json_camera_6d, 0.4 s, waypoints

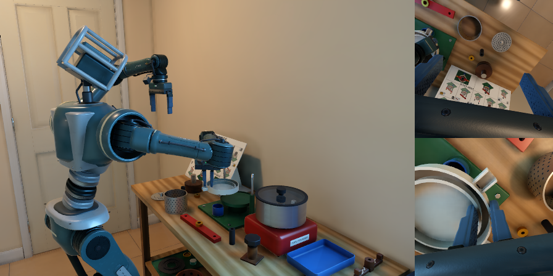R 4 204 1400, 1 97 23, -99 -2 12, 18. L -204 -124 1402, 2 98 22, -71 -14 69, 110. Base. Camera 640, -2 -98 -22
{"right": {"position": [0.004, 0.204, 1.400], "rotation": [-0.121, 0.228, -0.966, -0.993, -0.017, 0.120], "gripper": 0.018}, "left": {"position": [-0.204, -0.124, 1.402], "rotation": [-0.705, 0.165, -0.690, -0.709, -0.141, 0.691], "gripper": 0.110}, "base": [0.000, 0.000, 0.000]}

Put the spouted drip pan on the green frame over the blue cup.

{"right": {"position": [0.067, 0.216, 1.406], "rotation": [-0.014, 0.222, -0.975, -1.000, 0.015, 0.018], "gripper": 0.000}, "left": {"position": [-0.204, -0.124, 1.402], "rotation": [-0.705, 0.165, -0.690, -0.709, -0.142, 0.691], "gripper": 0.110}, "base": [0.000, 0.000, 0.000]}
